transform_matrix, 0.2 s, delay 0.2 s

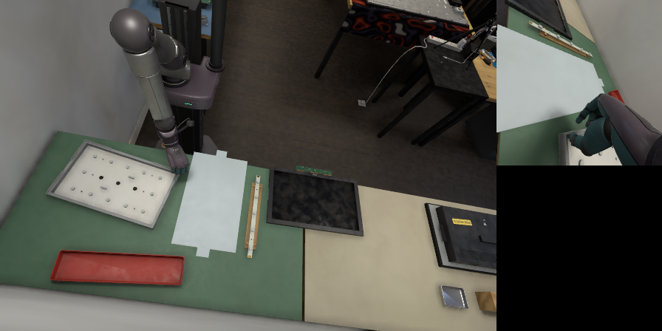R 390 108 914, 11 -12 -99, 68 74 -2, 10, tips 15 29 124, 15 64 125, 6 44 75, -10 40 66, -21 39 60. Base. Camera 852 314 1922, -48 7 -87, -16 97 16
matrix: -0.729 0.677 0.105 0.390 0.666 0.736 -0.121 0.108 -0.159 -0.018 -0.987 0.914; gripper: 0.010; thumb: 0.015 0.029 0.124; index: 0.015 0.064 0.125; middle: 0.006 0.044 0.075; ring: -0.010 0.040 0.066; little: -0.021 0.039 0.060
base: 0.000 0.000 0.000

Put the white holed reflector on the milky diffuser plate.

matrix: -0.033 0.962 0.270 0.437 0.998 0.044 -0.035 -0.047 -0.045 0.268 -0.962 0.933; index: 0.015 0.065 0.125; middle: 0.006 0.043 0.075; ring: -0.010 0.040 0.067; little: -0.021 0.039 0.059
